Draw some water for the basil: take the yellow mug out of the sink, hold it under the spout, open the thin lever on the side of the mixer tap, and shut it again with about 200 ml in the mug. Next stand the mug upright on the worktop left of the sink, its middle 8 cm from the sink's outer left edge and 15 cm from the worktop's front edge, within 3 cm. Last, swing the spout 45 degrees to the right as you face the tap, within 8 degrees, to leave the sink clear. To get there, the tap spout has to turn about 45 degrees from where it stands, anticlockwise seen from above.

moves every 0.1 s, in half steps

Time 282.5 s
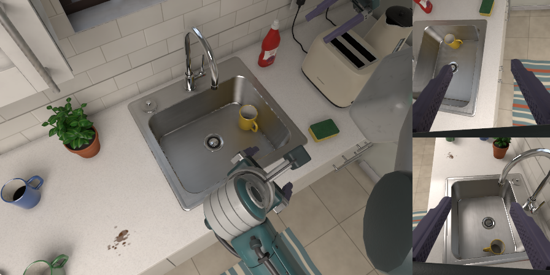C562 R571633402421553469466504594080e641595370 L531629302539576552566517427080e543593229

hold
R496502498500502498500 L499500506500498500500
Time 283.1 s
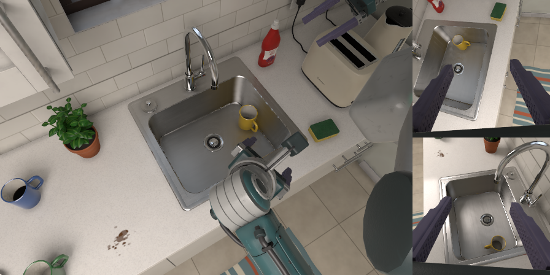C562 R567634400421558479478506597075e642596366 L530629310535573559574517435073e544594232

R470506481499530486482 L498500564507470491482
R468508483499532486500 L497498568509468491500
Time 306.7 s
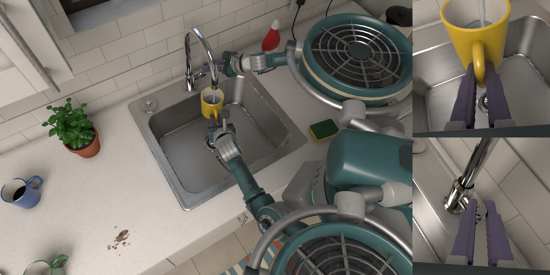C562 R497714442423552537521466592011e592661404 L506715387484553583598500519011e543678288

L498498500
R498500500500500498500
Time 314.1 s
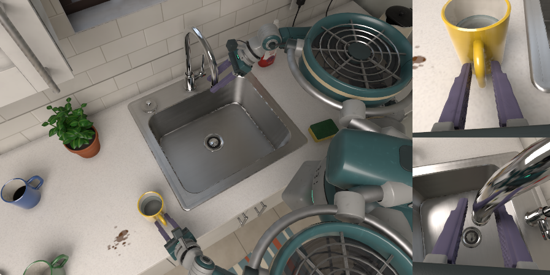C562 R502687398432572485479499598036e598649406 L463733301445552565576499565026e549701242

L507494493498500500500
L516486485
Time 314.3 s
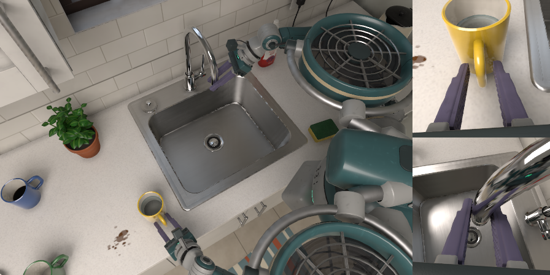C562 R502687398432572486479499598023e598649406 L464733300445552565576500565032e549701242

L523468470
L526450458500500498500
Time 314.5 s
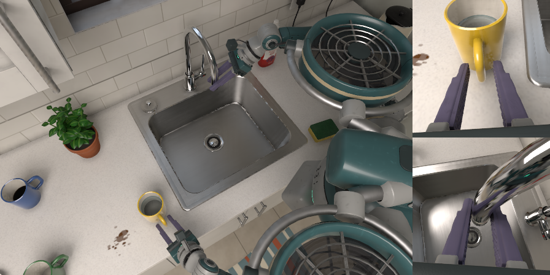C562 R502687398432572485479500598023e598649406 L466731299445553565576500565032e551702238

R500500498500500500495 L517438453
L507434454500500500503
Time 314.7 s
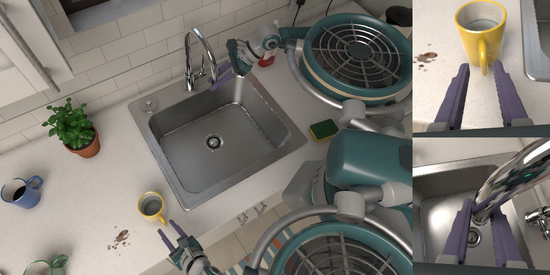C562 R502687398432572485479500598023e598649406 L468723292445553564576499565032e552701234

L500446464
L496460476
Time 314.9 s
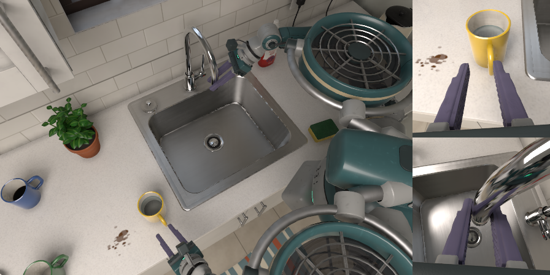C562 R502687398432572485479500598023e598649406 L468717288445553564576500565032e552700231

L497480488
L499492494
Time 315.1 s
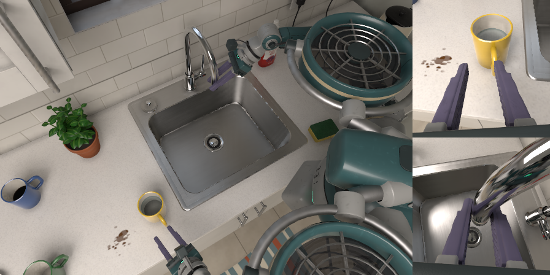C562 R502687398432572485479500598023e598649406 L468715287445553564576500565035e551699230

hold
hold
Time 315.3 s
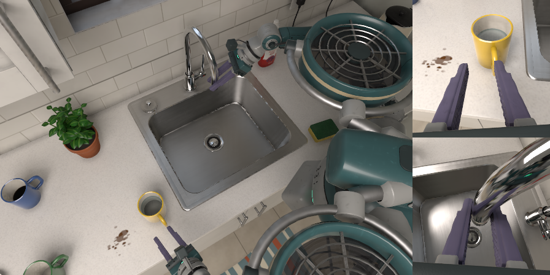C562 R502687398432572485479500598023e598649406 L468715286445553564576500565035e551699229

hold
hold
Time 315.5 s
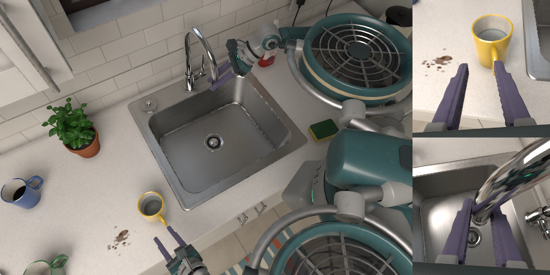C562 R502687398432572485479500598023e598649406 L468715286445553564576500565035e551699229

hold
hold
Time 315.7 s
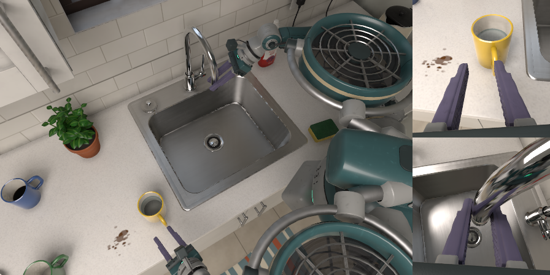C562 R502687398432572485479500598023e598649406 L468715286445553564576500565035e551699229

L502502500
hold
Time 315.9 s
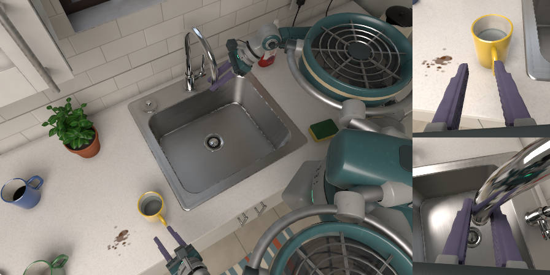C562 R502687398432572485479500598023e598649406 L468715286445553564576500565035e551699229

hold
hold
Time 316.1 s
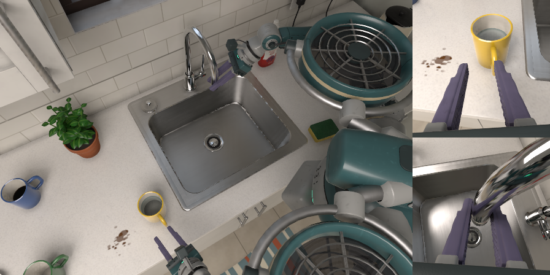C562 R502687398432572485479500598023e598649406 L468715287445553564576500565035e551699229

R515500510500504500500
R532500523500510500500
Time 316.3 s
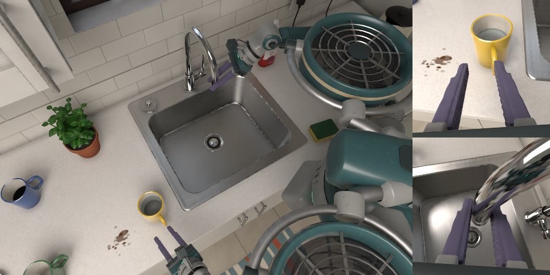C562 R503687399432572486479500598023e599649407 L468715287445553564576500565035e551699229

R550500541500516500500
R559500556500520500500
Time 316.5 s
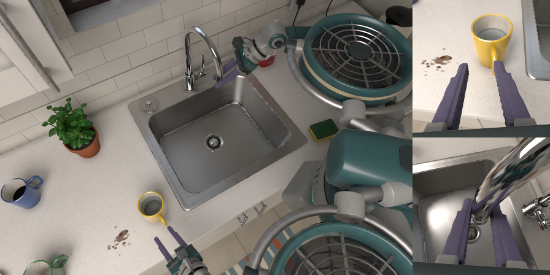C562 R508687402431572489484500599023e605649407 L468715286445553564576500565035e551699229

R559500570500524500500 L500500500
R554500580500524500500
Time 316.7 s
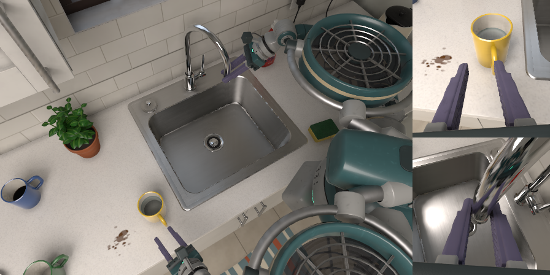C562 R513687407431572493490500599023e611650407 L468715286445553564576500565035e551699229

R546500585500524498507
R536500584500524498505
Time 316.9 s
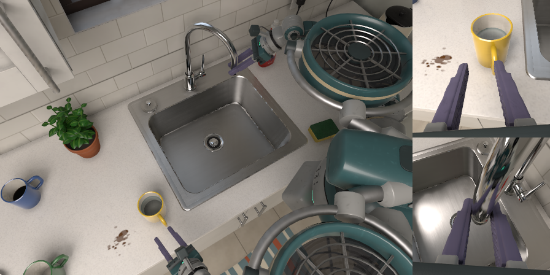C562 R520687417430572499499500600023e616651406 L468715286445553564576500565035e551699229

R527500571500520500500
R517500554500514500500
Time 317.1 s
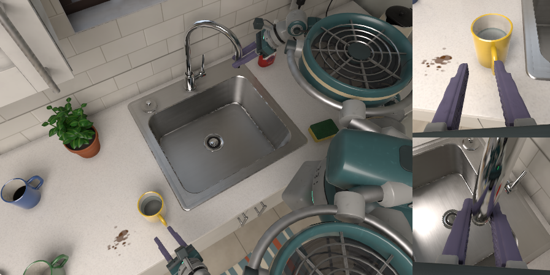C562 R523687425430572504506500600023e618651406 L468715286445553564576500565035e551699229

R509500531
hold
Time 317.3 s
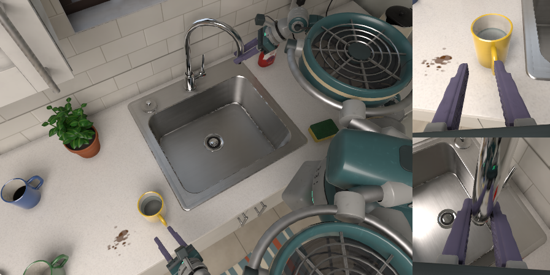C562 R524687428431572506509500600022e618651406 L468715286445553564576500565035e551699229

hold
hold
